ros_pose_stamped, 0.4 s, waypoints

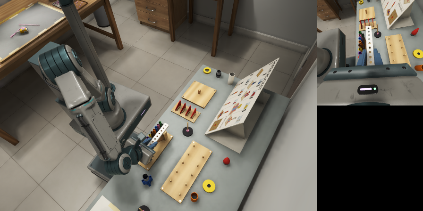R 361 -54 969, 3 75 -66, 99 -11 -9, 20. Base. Camera 657 -331 1785, -36 45 -81, 86 50 -11
pose: {position: {x: 0.3608, y: -0.0535, z: 0.9694}, orientation: {x: -0.693, y: -0.594, z: -0.278, w: 0.301}}
gripper: {position: 0.0205}
base: {forward: 0.0000, left: 0.0000, turn_left: 0.000}

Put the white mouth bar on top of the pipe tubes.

pose: {position: {x: 0.3352, y: -0.0414, z: 0.9659}, orientation: {x: -0.714, y: -0.556, z: -0.205, w: 0.372}}
gripper: {position: 0.0139}
